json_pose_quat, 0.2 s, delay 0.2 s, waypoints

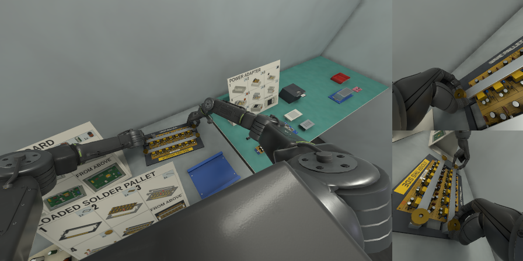R 568 -209 845, 0 1 -100, 46 89 1, 17, tips 12 24 104, 19 54 105, 5 51 103, -9 36 47, -18 35 43. L 581 96 845, 0 0 -100, -100 -9 0, 17, tips 17 -24 104, 21 -54 105, 4 -53 104, -8 -34 50, -18 -33 45. Base. Camera 120 -30 1499, 52 -23 -83, -40 -92 0
{"right": {"position": [0.568, -0.209, 0.845], "rotation": [0.001, -0.234, -0.972, -0.003], "gripper": 0.017, "thumb": [0.012, 0.024, 0.104], "index": [0.019, 0.054, 0.105], "middle": [0.005, 0.051, 0.103], "ring": [-0.009, 0.036, 0.047], "little": [-0.018, 0.035, 0.043]}, "left": {"position": [0.581, 0.096, 0.845], "rotation": [0.002, 0.739, -0.674, 0.000], "gripper": 0.017, "thumb": [0.017, -0.024, 0.104], "index": [0.021, -0.054, 0.105], "middle": [0.004, -0.053, 0.104], "ring": [-0.008, -0.034, 0.050], "little": [-0.018, -0.033, 0.045]}, "base": [0.000, 0.000, 0.000]}

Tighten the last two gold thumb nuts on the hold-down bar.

{"right": {"position": [0.568, -0.208, 0.844], "rotation": [0.001, -0.230, -0.973, -0.002], "gripper": 0.002, "thumb": [0.017, 0.053, 0.092], "index": [0.018, 0.039, 0.100], "middle": [0.005, 0.043, 0.100], "little": [-0.018, 0.034, 0.044]}, "left": {"position": [0.582, 0.096, 0.846], "rotation": [0.000, 0.642, -0.767, 0.003], "gripper": 0.003, "thumb": [0.014, -0.056, 0.089], "index": [0.018, -0.038, 0.099], "middle": [0.004, -0.040, 0.098], "ring": [-0.009, -0.034, 0.048], "little": [-0.018, -0.034, 0.043]}}
